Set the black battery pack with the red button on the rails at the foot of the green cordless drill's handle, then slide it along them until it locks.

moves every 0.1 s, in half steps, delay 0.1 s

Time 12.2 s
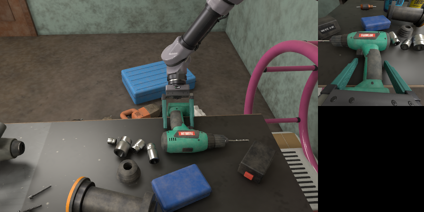C543 R512655394503562421400505500080e566537428

R501472531
R503458540502500500500
R506444543504502499500e522460511
R514436534509504496500e525438500
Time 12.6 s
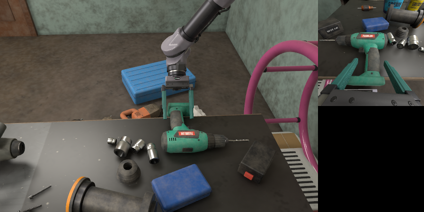C543 R512647402503563423400504500080e569532430

R531438499523510491500
R547442460534516488500
R556446438540518487500
R562450433543518486500
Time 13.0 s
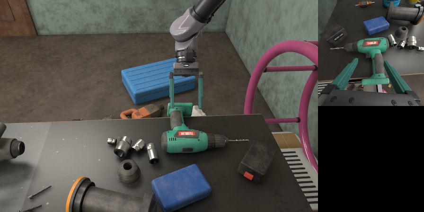C543 R521635396500579438401510512080e574506415

R563458429545518484500
R565464427547520485500
R565472425547520485500
R566480423547520483500e540446353
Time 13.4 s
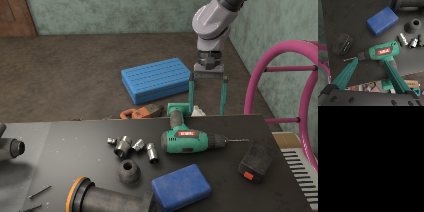C543 R535628381502595467406513530080e583486385

R563492429545518484500e534468360
R559500434543518486500
R557504436541518485500
R557506436541516485500
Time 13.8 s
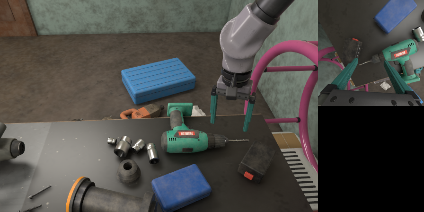C543 R548627367510599497412510547080e591481355

R559508436541516485500
R562512433543518484500
R558520438540518487500
R540538460527512492500e515564386
